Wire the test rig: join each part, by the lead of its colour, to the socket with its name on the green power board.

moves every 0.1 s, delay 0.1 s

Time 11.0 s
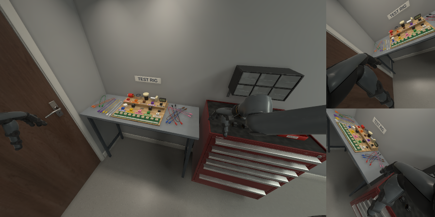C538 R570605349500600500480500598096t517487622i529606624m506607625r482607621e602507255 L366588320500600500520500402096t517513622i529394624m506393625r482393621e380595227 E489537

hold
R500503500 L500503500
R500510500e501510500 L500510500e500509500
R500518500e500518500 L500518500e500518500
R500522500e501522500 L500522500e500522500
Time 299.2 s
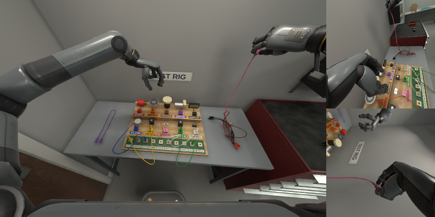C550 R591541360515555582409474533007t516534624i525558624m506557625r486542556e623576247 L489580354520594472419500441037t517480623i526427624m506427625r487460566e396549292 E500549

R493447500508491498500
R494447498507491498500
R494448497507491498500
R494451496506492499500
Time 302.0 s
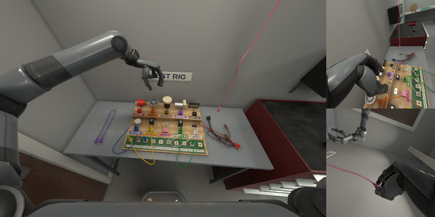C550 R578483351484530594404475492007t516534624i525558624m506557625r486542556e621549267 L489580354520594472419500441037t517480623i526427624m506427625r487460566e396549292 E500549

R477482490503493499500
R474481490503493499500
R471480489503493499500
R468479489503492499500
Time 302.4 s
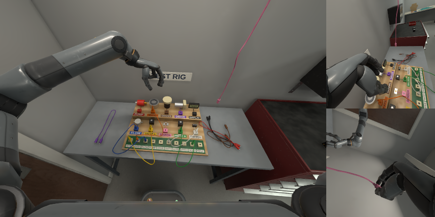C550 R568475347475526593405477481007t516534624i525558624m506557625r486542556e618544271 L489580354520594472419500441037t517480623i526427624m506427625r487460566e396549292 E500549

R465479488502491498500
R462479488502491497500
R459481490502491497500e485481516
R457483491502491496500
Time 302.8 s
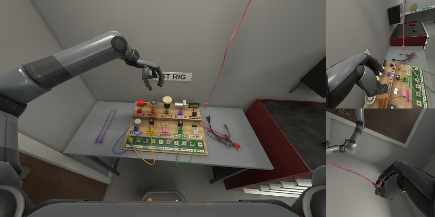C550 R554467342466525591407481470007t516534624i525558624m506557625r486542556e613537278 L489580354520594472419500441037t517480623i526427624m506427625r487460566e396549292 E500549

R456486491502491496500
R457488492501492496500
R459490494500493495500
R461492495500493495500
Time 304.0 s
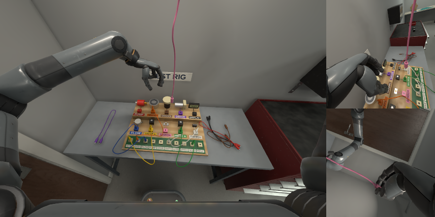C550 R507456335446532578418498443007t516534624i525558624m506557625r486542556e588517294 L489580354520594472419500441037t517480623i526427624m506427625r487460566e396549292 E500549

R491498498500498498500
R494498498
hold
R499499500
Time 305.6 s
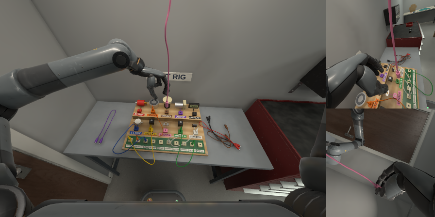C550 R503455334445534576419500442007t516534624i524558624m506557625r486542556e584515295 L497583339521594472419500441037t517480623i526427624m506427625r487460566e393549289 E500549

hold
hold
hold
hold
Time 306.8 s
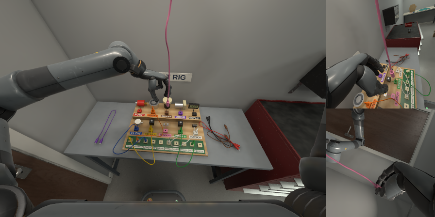C550 R503456334445534577419500442007t516534624i524558624m506557625r486542556e584515295 L497583338520594472419500441037t517480623i526427624m506427625r487460566e392549289 E500549

hold
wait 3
Re495501499 L506501499e504506504
L512503499
L509502500
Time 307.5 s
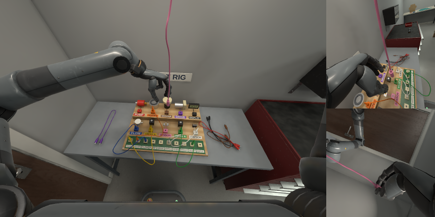C550 R503455334445534576419500442007t516534624i524558624m506557625r486542556e584515295 L498583337520594472419500441037t517480623i526427624m506427625r487460566e393549289 E500549

hold
hold
L500500499
hold
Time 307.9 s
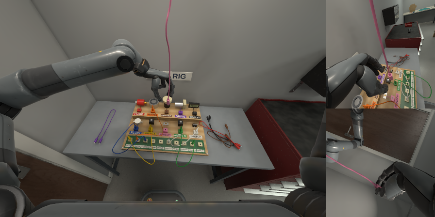C550 R503454334445534576419500442007t516534624i524558624m506557625r486542556e583514294 L500582337520594472419500441037t517480623i526427624m506427625r487460566e394549291 E500549

L501500498t500497500i500502500m500503500
L506501493t500495500i500504500m500505500
L510501487i500504500m500505500
L510501487t500496500i500504500m500505500
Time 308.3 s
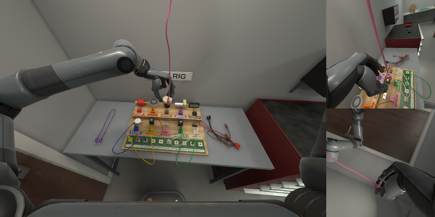C550 R503454334445534577419500442007t516534624i524558624m506557625r486542556e583514295 L502582336520594472419500441032t517478623i526429624m506429625r487460566e394549291 E500549

L507500490t500497500i500504500m500505500
Lt500497500i500504500m500505500
Lt500497500i500504500m500505500
L500500501t500497500i500504500m500505500
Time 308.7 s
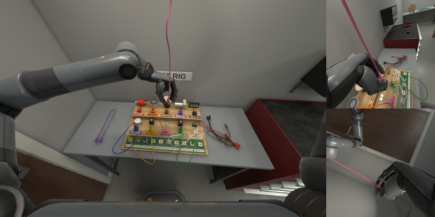C550 R503454334445534577419500442007t516534624i524558624m506557625r486542556e583514295 L504583332520594472419500441024t517474623i525433625m506435625r487460566e395549291 E500549

Lt500496500i500504500m500505500
Lt500496500i500505500m500505500
Lt500496500i500505500m500505500
Lt500496500i500505500m500505500
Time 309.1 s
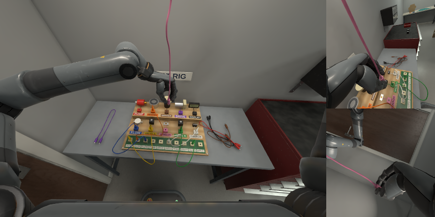C550 R503454334445534577419500442007t516534624i524558624m506557625r486542556e583514295 L505583332520594472419500441013t517469623i525439625m506441625r487460566e395549291 E500549

Lt500496500i500505500m500505500
Lt500501500i500505500m500501500
Lt500498500i500501500m500502499
Lt500492498i500502499m500504498r500499499
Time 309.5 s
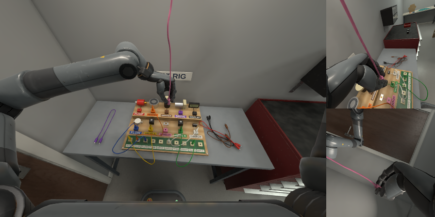C550 R503454334445534577419500442007t516534624i524558624m506557625r486542556e583514295 L505583332520594472419500441007t517468624i524443625m506445626r487460566e395549291 E500549

Lt501485496i500504498m500506497r500500497
Lt501488496
R502502499499500500500 L498497501501500500500t501488497i499506498m500507497r500500497
R506506498497501499500 L495494502502501500500r500500497
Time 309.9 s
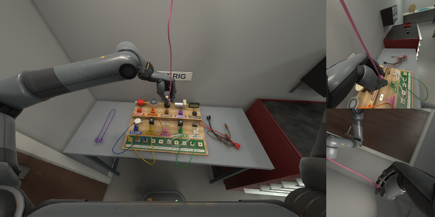C550 R503454334445534577419500442007t516534624i524558624m506557625r486542556e583514295 L505583332520594472419500441004t517465623i524443625m506446625r487460564e395549291 E500549

R511512496494503499500 L490487504503501499500i499507498r500500497
R516518494491504499500 L485480506504501498500r500500497
R521524492488505499500 L480474508505502498500
R525530491485507498500 L477469510507503498500r500499497
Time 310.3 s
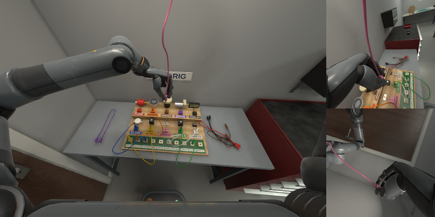C550 R508460333448541575417496445007t516534624i524558624m506557625r486542556e588517294 L500577334522595476419504442004t517465624i524444625m506446625r487460560e392547288 E500549

R526533491484508497500 L475466510507503498500
R526534491483508497500e526514485 L475465510507502498500e490488486
R524534492483507497500e525513484 L476465510508502497500r500499499e492488486
R523533493483507497500 L478465510509503497500
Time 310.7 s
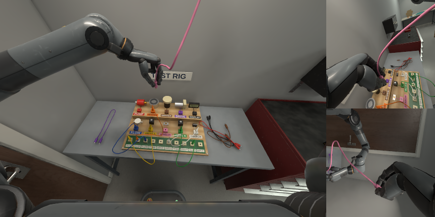C550 R519474329458559569411487457007t516534624i524558624m506557625r486542556e599523289 L490563339524596485417512446004t517465624i524444625m506446625r487459558e388543282 E500549

R520533495484508497500 L480466509509503498500
R518533497484508496500 L482466509508502498500
R516533498483507496500 L484466508508502498500
R514533499483508496500 L487467507509502498500
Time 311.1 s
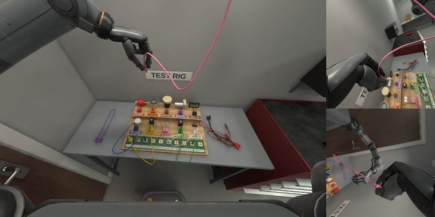C550 R529490326469576557406482471007t516534624i524558624m506557625r486542556e607529283 L481548343527596497415523452004t517465624i524444625m506446625r487458557e385540279 E500549

R511533500484508496500 L489467506509501498500
R508532501484508496500e509504489 L492467505509501497500e500492497
R506533503484508496500 L494466504510501497500e500492497
R503534504484508496500 L496466504511501497500e501494499
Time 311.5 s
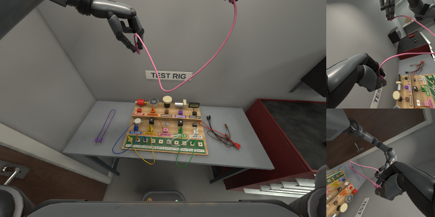C550 R534505326479590539402483488007t516534624i524558624m506557625r486542556e612532278 L476533346531595510415532458004t517465624i524444625m506446625r487458557e385537277 E500549

R500535506485509496500 L499466503511501496500e501495500
R498535508485510497500 L502466503511500495500
R496536509485511498500 L505466501512500495500
R493536510486511498500 L507467499512500495500
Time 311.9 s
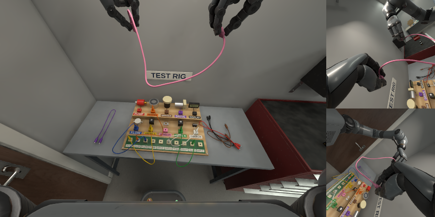C550 R535521328488597519401487505007t516534624i524558624m506557625r486542556e614535276 L476518348537590525417544465004t517465624i524444625m506446625r487458557e385535277 E500549

R491537510487512499500 L510465499513500494500
R489537511488513500500 L513465498513501493500
R487538512489513501500 L516466498513501493500e505494504
R485538513489514501500 L518466498514501493500
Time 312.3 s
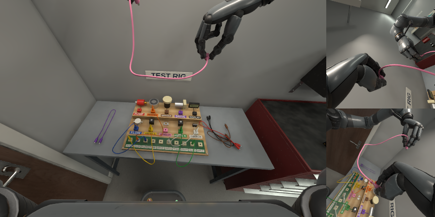C550 R532535331491600503403491522007t516534624i524558624m506557625r486542556e614539277 L479505349543581539421555473004t517465624i524444625m506446625r487458557e387533279 E500549

R483538514489515502500e499509504 L520466497514501492500t500488496r500499499
R482538515490515503500e498508505 L522466496513501492500t500487495i499507497m500508496
R481538515491515503500 L523466496513502492500t501485495i499508497
R480537515492515503500 L524468497513502492500t501487495i499507497
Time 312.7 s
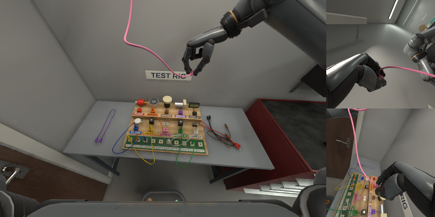C550 R524554337487598486412495547007t516534624i524558624m506557625r486542556e613543279 L489487348553565555428568488004t517465624i524444625m506446625r486457556e390530282 E500549

R481534515492514502500 L522471497512502492500t501485495i499508497
R483529513493512502500 L519474497511502493500m500509496
R487521510496510502500 L514481498508501495500
R491515506498507502500 L510487498505501496500t501489497i500506498m500506497
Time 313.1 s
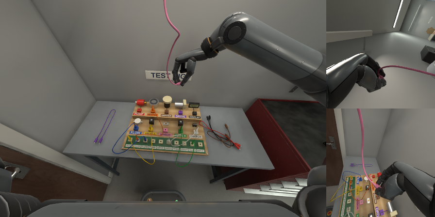C550 R515568343480595477423499564007t516534624i524558624m506557625r486542556e610548284 L499473347561548563436576503004t517465623i524444625m506446625r486457556e396528287 E500549

R495508502499503501500 L506492498503501497500
R498503500499501500500
hold
hold
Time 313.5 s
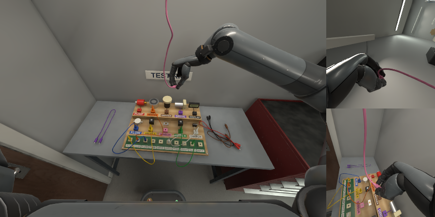C550 R513573345477594475428500569007t516534624i524558624m506557625r486542556e609550285 L502469347563542565439579508004t517466624i524444625m506446625r486457556e398528289 E500549

R500499500501500500500
Rt502514496i499493498
Rt501507498i500497499m500497499
Rt500499500i500500499m500501500
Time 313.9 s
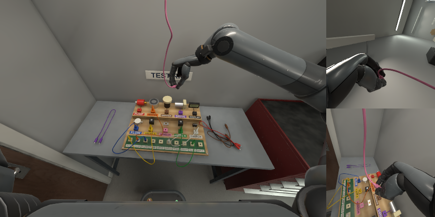C550 R513573345477594476428500569007t516534624i524558624m506557625r486542556e610550285 L502469347563542565439579508004t517466624i524444625m506446625r486457556e398528289 E500549

R500500500i500501500
Rt500499500i500502500m500502500
Rt500499500i500502501m500502500
Rt500497500i500504500m500505500r500499502
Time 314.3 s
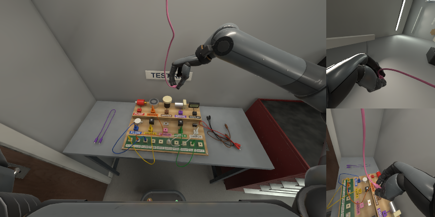C550 R513573345477594476428500569010t516532624i525559624m506558625r486542556e610550285 L502469347563542565439579508004t517466624i524444625m506446625r486457556e398528289 E500549

Rt500492499i501509500m500510499r500499505
Rt500488500i501513500m500513500r500499505
Rt500491500i501510500m500510500r500499505
Rr500499505
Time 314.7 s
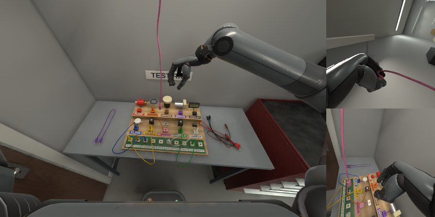C550 R513573345477594476428500569026t516525624i525568624m506568624r487541560e610550285 L502469347563542565439579508004t517466624i524444625m506446625r486457556e398528289 E500549

Rr500499505
hold
hold
hold
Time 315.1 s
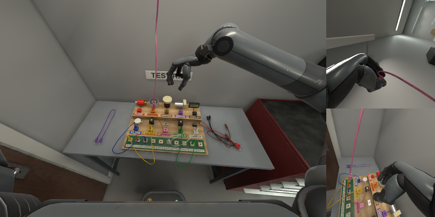C550 R513573345477594476428500569036t516520624i526573624m506573625r487540566e610550285 L502469347563542565439579508004t517466624i524444625m506446625r486457556e398528289 E500549

hold
hold
hold
hold
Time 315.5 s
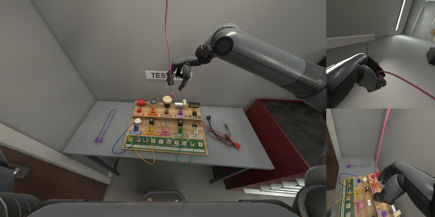C550 R513573345477594476428500569036t516520624i526573624m506573625r487540566e610550285 L502469347563542565439579508004t517466624i524444625m506446625r486457556e398528289 E500549

R502502502
R505506505
R508509509
R510510511
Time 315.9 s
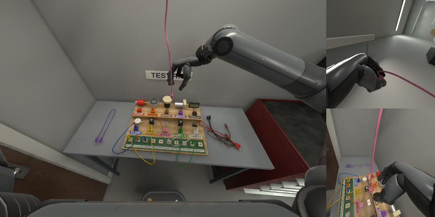C550 R514574346477594476428500569036t516520624i526573624m506573625r487540566e610550285 L502469347563542565439579508004t517466624i524444625m506446625r486457556e398528289 E500549

R510510511
R509510509500501501500
R506506506
R503502502
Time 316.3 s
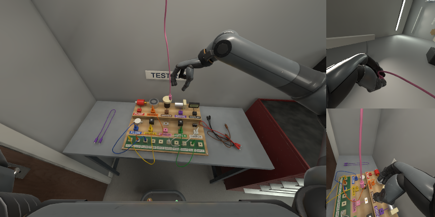C550 R518578351476594476428499569036t516520624i526573624m506573625r487540566e610552284 L502469347563542565439579508004t517466624i524444625m506446625r486457556e398528289 E500549

hold
hold
hold
hold
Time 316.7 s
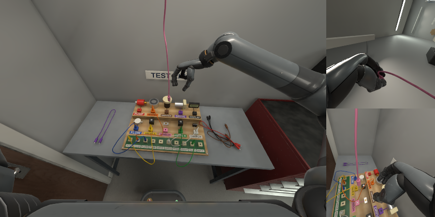C550 R518579351476594476428499570036t516520624i526573624m506573625r487540566e610553284 L502469347563542565439579508004t517466624i524444625m506446625r486457556e398528289 E500549

R500500500
hold
hold
R494503495
